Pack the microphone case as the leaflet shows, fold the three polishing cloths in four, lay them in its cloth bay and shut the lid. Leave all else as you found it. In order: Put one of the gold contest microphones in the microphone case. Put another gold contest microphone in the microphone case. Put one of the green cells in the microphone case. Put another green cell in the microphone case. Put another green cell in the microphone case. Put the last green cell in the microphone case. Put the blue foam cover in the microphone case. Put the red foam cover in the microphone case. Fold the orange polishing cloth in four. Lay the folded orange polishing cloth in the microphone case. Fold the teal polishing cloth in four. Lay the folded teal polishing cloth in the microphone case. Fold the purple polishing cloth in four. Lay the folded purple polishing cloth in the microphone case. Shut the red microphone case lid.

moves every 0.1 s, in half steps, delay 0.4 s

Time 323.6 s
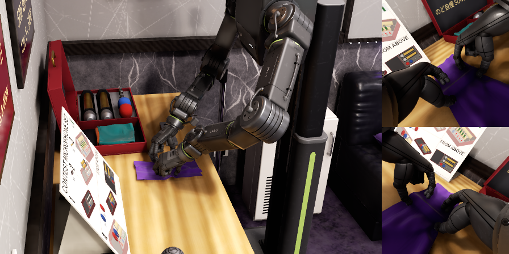C528 R482726608508595471409495458032t514515605i520559605m506560605r491534555l482533550e525676701 L486726590496595529600504501032t514485604i520442606m506439605r492466556l483467550e548644527

Rt499506500i500495500m499494500 L503506500t499495500i500507500m500505500
Rt499507500i499495500m499494500 Lt499495500i500507500m500506500
Rt499507500i499494500m500494500 Lt499495500i500507499
Rt499508499i500494499m500494499 Lt499494500i500508498m499505500
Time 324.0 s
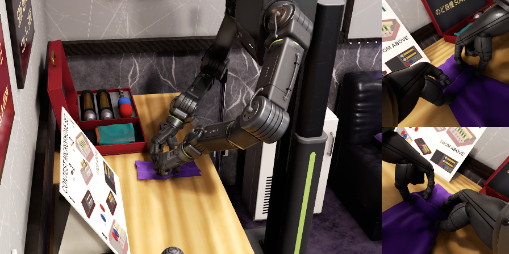C528 R482726608508595471409495458022t514520605i520553605m506556605r491534555l482533550e525677701 L486726590496595530600504501023t513481605i520449606m506442605r492466556l483467550e548644527

Rt499508499i500493499m500499499 Lt499494500m499500500
R501506504t499508499i500493499 Lt499493500
Rt500506500 Lt499493499
Rt500507499i499494498 Lt499496499m499501500
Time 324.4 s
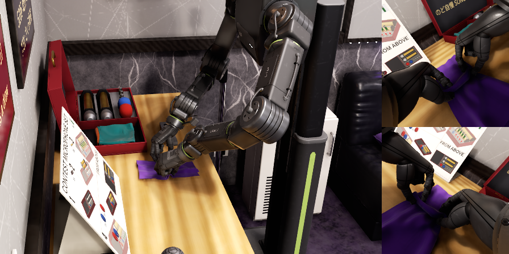C528 R482726608507595471409494458011t513526605i520548606m506551606r491534555l482533550e525677701 L486726590496595530600504501012t513476605i520456606m506446605r492466556l483467550e548644527

Rt500509497i498494498m499496499 Lt500485495i496507497m499507498r500500499l500500499
Rt501520491i496489495m499490496r500500498l501500499 Lt502475489i494512494m499512495r500500497l500500498
Rt503530485i493484493m499485494l501500498 Lt503469484i493515492m499514494
Rt503532483i493483492m499485493r500500497 Ll500500498
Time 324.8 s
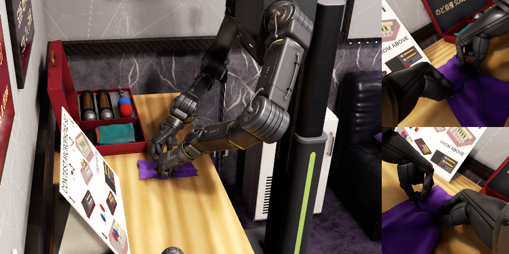C528 R482726608507595471409494458003t513532605i521543606m506551605r491534555l482533550e525677701 L487726590496595530600504501006t513472606i521460605m506446605r492466556l483467550e548644527

Rl501500498 Lr500500498l500500498
Rr500500498l500500498 Lt503470485r500500498
Rr500500498 Lr500500498l500500498
Rr500500498l500500498 Lr500500498
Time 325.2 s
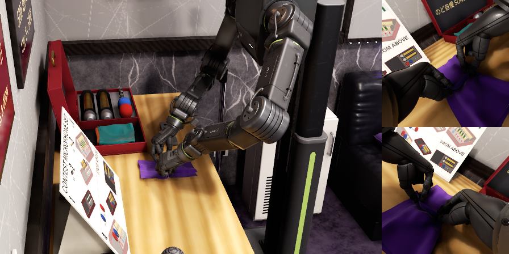C528 R482726608508595471409494458000t513533605i523543606m506549605r491534554l482533549e525677701 L486726590496595530600504501002t514470605i521459605m505453603r492466553l482467549e548644527

Rr500500498 Lt503469485r500500498l500499498
Rr500501498l500501498 Lr500500498
Rr500501498 Lr499500498l500499498
Lm500509496r499499498
Rr500501499l500501499
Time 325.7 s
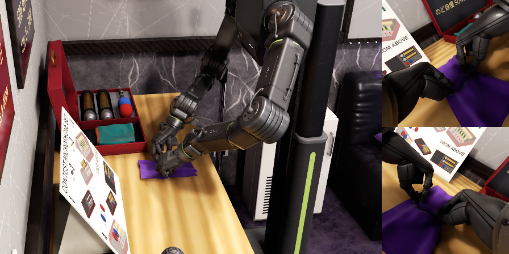C528 R482726608508595471409495458000t513533605i521543606m508547604r492533550l482533545e525677701 L486726590496595530600504501001t514470605i522458605m505454603r492466550l482467545e548644527

Rr500501499 Ll500499499
Rl500501499 Lr500499499
R501504504r500501499
R501498504 L503498500t502469484r500499499
R501492504 L503492500
R501486504e489496505 L502486499r500499500
R501478504 L502478499
R500460503 L500460500
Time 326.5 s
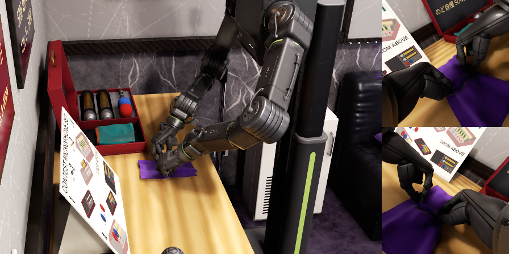C528 R482726608508595471409495458000t513533605i521543606m508547604r492535547l481535543e525677701 L486726590496595530600504501001t514469605i522458606m506454603r491465547l482465543e548644527

R498440504 L498440504
R496424505 L495426503
R495420506 L495420503
R493420507 L495420503e493456480
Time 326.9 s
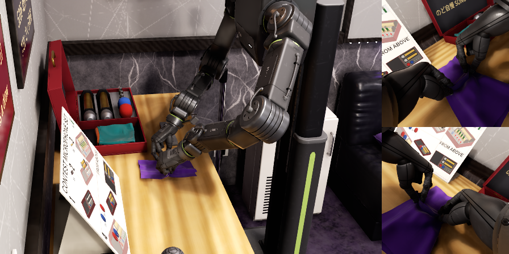C528 R482724608508595471409495459000t512533605i521543606m508547604r492536547l481535543e524676702 L486724590496595530600504501001t514469605i522458606m506454603r492464547l482465543e548643526

R493422507 L496422505
R488428511 L490428510
R482436516 L482434513
R476440517e464482508 L476438515
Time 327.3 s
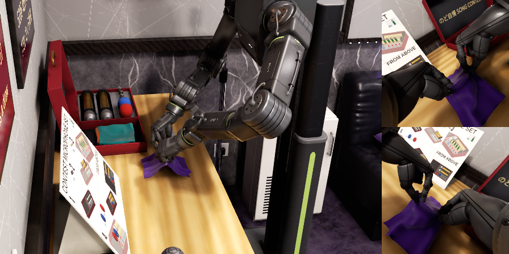C528 R481713608508595471409495459000t512533605i521543606m508547604r492536547l481535543e522675704 L486713590496595529600504501001t514469605i522458606m506454603r492464547l482465543e549637523

R474444519 L476444517
R482462516 L482460513
hold
hold
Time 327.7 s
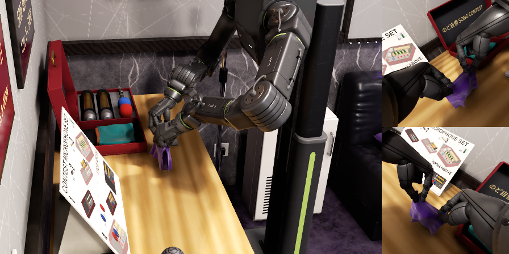C528 R479700610508595471409495459000t512533605i521543606m508547604r492536547l481535543e518674704 L484700592496595529600504501001t514469605i522458606m506454603r492464547l482465543e547631520

hold
R501498502
hold
hold
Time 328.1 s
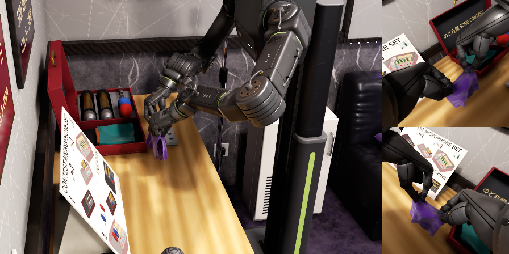C528 R476693612508595471409495458000t512533605i521543606m508547604r492536547l481535543e513671706 L480693594496595530600504501001t514469605i522458606m506454603r492464547l482465543e544629520

hold
hold
hold
hold
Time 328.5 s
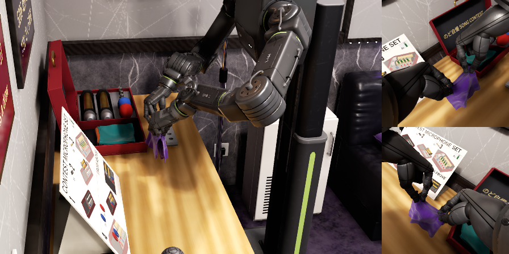C528 R476693612508595471409495458000t512533605i521543606m508547604r492536547l481535543e513671706 L480693594496595530600504501001t514469605i522458606m506454603r492464547l482465543e544628520

hold
hold
hold
hold
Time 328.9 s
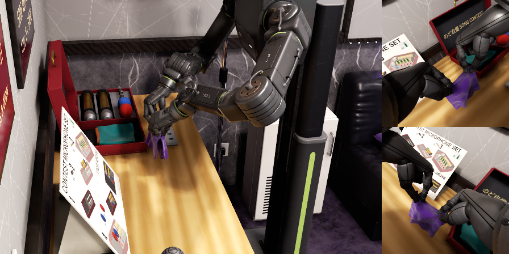C528 R476693612508595471409495458000t512533605i521543606m508547604r492536547l481535543e513671706 L480693594496595530600504501001t514469605i522458606m506454603r492464547l482465543e544628520

hold
hold
hold
hold
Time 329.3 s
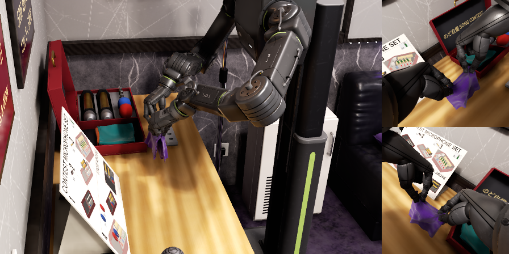C528 R476693612508595471409495458000t512533605i521543606m508547604r492536547l481535543e513671706 L480693594496595530600504501001t514469605i522458606m506454603r492464547l482465543e544628520

R486496532 L486496529
R471490563 L471492560
R458488586 L460488585e419526548
R454488594 L456486593e415524556
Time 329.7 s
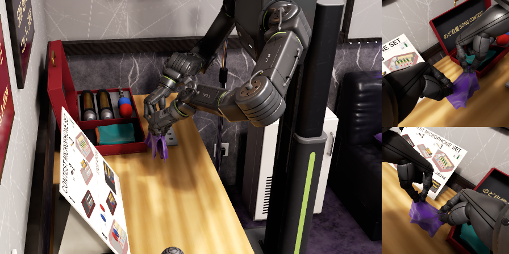C528 R476693612508595471409495458000t512533605i521543606m508547604r492536547l481535543e513671706 L480693594496595530600504501001t514469605i522458606m506454603r492464547l482465543e544628520

R456488593 L456486590e417520559
R457490587 L457488585
R457492577 L457492575
R456496569 L459496566
